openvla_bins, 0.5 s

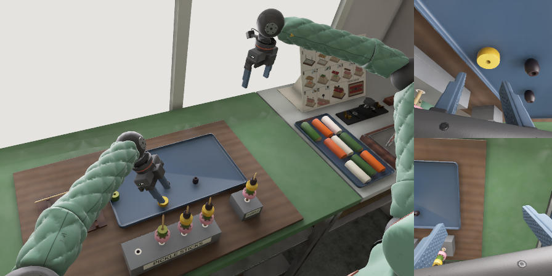R 177 -213 1168, -12 73 67, 72 -40 56, 110. L -142 179 1054, 38 74 55, 20 -65 74, 50. Base. Camera 1809, 12 -73 -67

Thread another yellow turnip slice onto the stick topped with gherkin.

128 128 128 128 128 128 255 127 133 134 126 129 128 115 128 128 128
